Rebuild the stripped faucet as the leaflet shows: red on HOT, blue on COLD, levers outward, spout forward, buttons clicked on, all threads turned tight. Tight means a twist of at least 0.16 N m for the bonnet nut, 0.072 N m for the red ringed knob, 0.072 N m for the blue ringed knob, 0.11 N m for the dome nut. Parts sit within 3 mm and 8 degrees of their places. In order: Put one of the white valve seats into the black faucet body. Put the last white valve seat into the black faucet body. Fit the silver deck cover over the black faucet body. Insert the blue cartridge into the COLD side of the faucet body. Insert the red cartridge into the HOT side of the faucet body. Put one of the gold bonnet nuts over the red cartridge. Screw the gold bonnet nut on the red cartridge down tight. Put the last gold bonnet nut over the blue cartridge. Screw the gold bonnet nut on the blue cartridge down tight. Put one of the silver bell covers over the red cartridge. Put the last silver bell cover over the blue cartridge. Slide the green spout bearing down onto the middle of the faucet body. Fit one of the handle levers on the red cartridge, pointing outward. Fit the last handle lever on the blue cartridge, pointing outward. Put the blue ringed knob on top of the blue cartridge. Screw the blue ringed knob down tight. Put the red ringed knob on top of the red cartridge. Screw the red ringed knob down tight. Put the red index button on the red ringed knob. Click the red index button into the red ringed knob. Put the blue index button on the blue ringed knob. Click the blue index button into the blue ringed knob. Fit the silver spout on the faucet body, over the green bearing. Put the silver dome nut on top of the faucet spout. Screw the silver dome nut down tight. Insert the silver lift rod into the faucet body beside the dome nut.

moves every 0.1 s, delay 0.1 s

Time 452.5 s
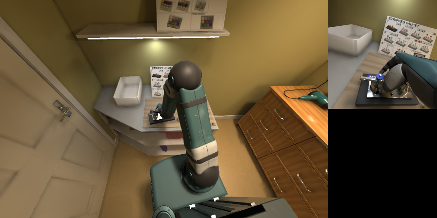C552 R485679380468595503501497600014t515526624i515567626m506544574e517550316 E488552

R494498500506453463500
R494500497512452466500
R494501495518452470500
R496502493525454472500
R497503492531457474500
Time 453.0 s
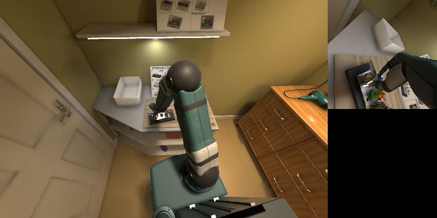C552 R484678380518596520430498572014t515526624i515567626m506544574e515549314 E488552

R499505492538462477500
R499506492541469480500
R500504494528482488500
R500502497512494496500
R501500500
